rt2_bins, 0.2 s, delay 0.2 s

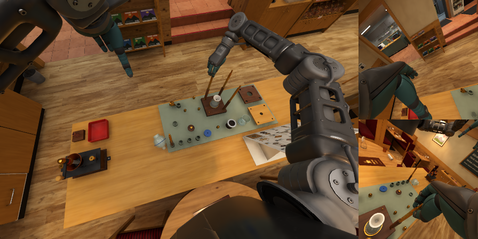R 533 -445 287, -3 7 -100, -22 97 7, 3, tips 15 36 124, 25 56 125, 6 53 126, -10 43 56. L 531 -39 564, 0 0 -100, -100 0 0, 96, tips 15 12 123, 21 -106 124, 4 -106 125, -13 -107 122. Head -31 67. Camera 210 -30 798, 33 -20 -92, -52 -86 0

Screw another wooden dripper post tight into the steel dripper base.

0 128 128 128 128 128 128 255 128 128 128 128 128 128 128 128 128 128 128 128 128 128 128 128 128 128 0 128 128 128 128 128 128 128 128 128 128 128 128 128 128
